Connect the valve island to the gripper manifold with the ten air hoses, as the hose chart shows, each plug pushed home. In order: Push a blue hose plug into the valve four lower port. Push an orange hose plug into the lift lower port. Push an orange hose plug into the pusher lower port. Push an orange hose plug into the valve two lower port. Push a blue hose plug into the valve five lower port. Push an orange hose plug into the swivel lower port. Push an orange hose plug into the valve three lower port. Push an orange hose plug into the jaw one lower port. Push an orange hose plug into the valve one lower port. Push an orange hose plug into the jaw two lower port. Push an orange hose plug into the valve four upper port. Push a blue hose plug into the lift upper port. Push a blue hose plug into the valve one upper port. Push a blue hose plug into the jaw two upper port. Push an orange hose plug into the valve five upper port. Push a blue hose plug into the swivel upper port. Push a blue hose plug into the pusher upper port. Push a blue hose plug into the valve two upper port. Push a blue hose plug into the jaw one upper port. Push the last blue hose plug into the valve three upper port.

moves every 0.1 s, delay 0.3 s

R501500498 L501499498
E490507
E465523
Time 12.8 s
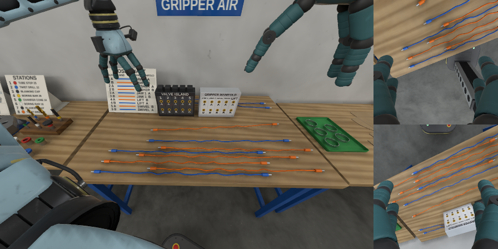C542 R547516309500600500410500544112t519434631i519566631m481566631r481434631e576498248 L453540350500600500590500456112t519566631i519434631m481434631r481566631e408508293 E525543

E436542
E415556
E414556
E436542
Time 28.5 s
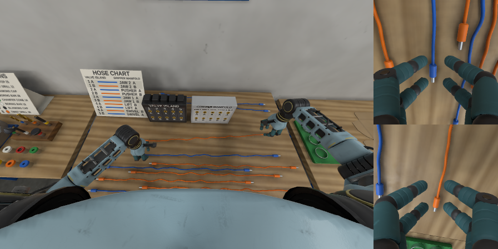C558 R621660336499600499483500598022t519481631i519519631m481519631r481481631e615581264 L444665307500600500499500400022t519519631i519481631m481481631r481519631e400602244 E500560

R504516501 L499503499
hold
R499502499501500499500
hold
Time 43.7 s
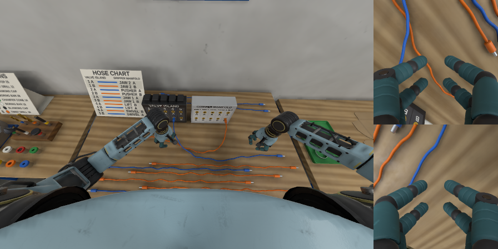C558 R597655313500600500438500579022t519481631i519519631m481519631r481481631e625567250 L474655319500600501433501426023t519519631i519481631m481481631r481519631e416605268 E500560

R553505471499525499500 L487506474500475500500
R553506471500525499500 L487506474500475500500
R554511471500523500500 L486509473500476500500
R553517471500521500500 L486516471500476500500
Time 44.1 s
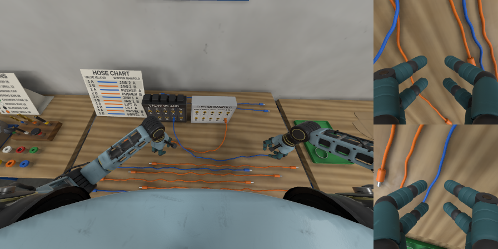C558 R616657303500600500467500594022t519481631i519519631m481519631r481481631e628553245 L470657310500600500459501409023t519519631i519481631m481481631r481519631e412607257 E500560

R548521474500517499500 L486522471500479500500
R539522478500512499500 L487525474499484500500
R526517484500507499500 L490521481500490500500
R514510491 L494513489
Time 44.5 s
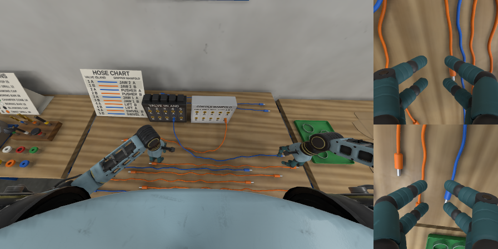C558 R632661295500600500489500599022t519481631i519519631m481519631r481481631e628549244 L466660302501600501483501402023t519519631i519481631m481481631r481519631e409607250 E500560

L497506495
hold
hold
L499500499
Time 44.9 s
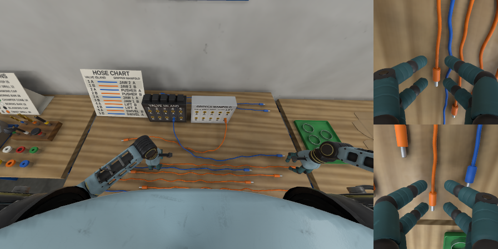C558 R643667289500600500501500600022t519481631i519519631m481519631r481481631e628552244 L462667295500600500498500400023t519519631i519481631m481481631r481519631e407606242 E500560

hold
hold
R498499499
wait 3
R499508497500502500500 L499506502
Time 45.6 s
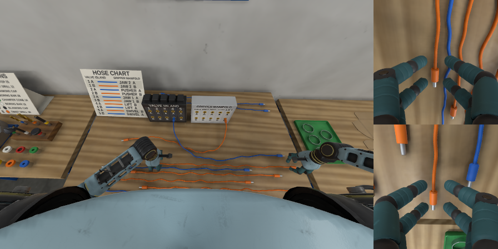C558 R643668289500600500500500600022t519481631i519519631m481519631r481481631e628552244 L462667295500600500498500400023t519519631i519481631m481481631r481519631e407606242 E500560

R499517495500504500500 L498513505500501500500
R499524495500504500500 L498517505
R500523497 L498517503500502500500
R499516498 L499513502500503500500
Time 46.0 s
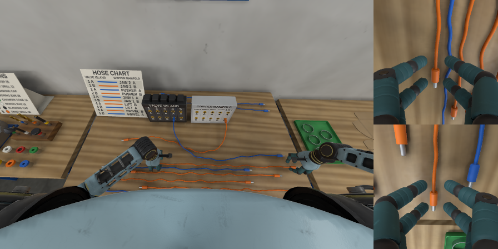C558 R643670289500600500502500600022t519481631i519519631m481519631r481481631e628555244 L462669296500600500497500400023t519519631i519481631m481481631r481519631e407607243 E500560

L499508501500504500500
L499505500
L499504500
L499505500
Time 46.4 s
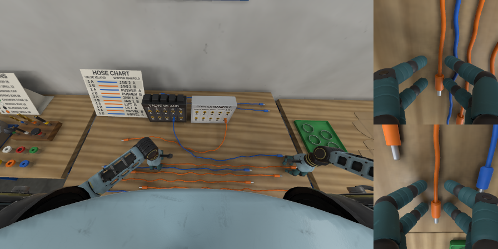C558 R643676288500600500504500600022t519481631i519519631m481519631r481481631e627560244 L462674297500600500495500400023t519519631i519481631m481481631r481519631e408607244 E500560

L499506500
L500505499
L500503499
Rt500499500
